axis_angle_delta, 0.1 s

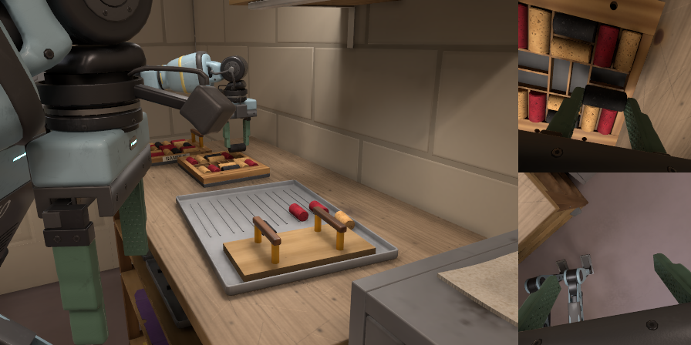R 403 -364 192, 0 0 -100, 0 -100 0, 110. L 472 560 81, 0 0 -100, 91 42 0, 48. Base. Camera 509 -666 369, 2 95 -30, 100 -3 -2

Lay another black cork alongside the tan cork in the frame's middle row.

right position: 0.0 0.0 0.0
left position: -0.1 1.2 -0.5; rotation: 0.74 -0.24 0.63 0.2; gripper: 4.4
base: 0.0 0.0 0.0
